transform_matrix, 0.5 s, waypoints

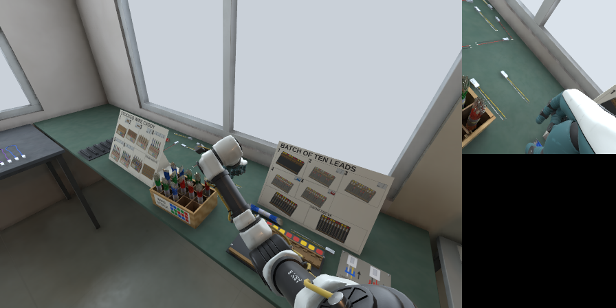R 527 -451 961, 0 4 -100, 55 -83 -3, 19, tips 15 23 124, 15 71 125, 6 43 74, -10 40 66, -22 39 59. Base. Head -40 32. Camera 78 -62 1470, 63 -55 -55, -64 -76 2
matrix: 0.832 0.554 -0.001 0.527 0.554 -0.832 0.035 -0.451 0.018 -0.030 -0.999 0.961; gripper: 0.019; thumb: 0.015 0.023 0.124; index: 0.015 0.071 0.125; middle: 0.006 0.043 0.074; ring: -0.010 0.040 0.066; little: -0.022 0.039 0.059
base: 0.000 0.000 0.000
head: -0.700 0.551

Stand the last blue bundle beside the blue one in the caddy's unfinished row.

matrix: 0.937 0.278 -0.213 0.378 0.287 -0.958 0.014 -0.562 -0.200 -0.074 -0.977 0.876; little: -0.021 0.039 0.059
head: -0.698 0.551
